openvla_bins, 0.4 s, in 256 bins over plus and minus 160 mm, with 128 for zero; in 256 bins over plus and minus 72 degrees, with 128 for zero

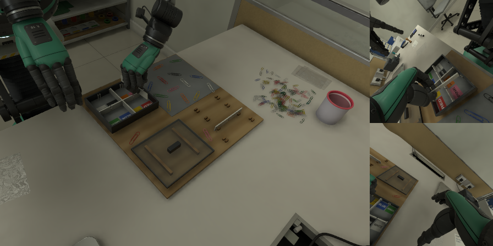R -260 -82 560, -13 64 75, 64 64 -43, 96, tips 15 -12 123, 21 106 124, 4 106 125, -13 107 122, -28 104 102. L -139 -105 765, -2 72 70, 76 -44 48, 0, tips 16 -40 124, 21 -54 124, 4 -54 122, -10 -40 66, -21 -39 60. Camera 609, 13 -64 -75

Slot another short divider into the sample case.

128 128 128 128 128 128 255 128 128 128 128 128 128 128 128 128 128 128 128 128 128 128 128 129 129 128 128 128 0 128 128 128 128 128 128 128 128 128 128 128 128 128 128 128
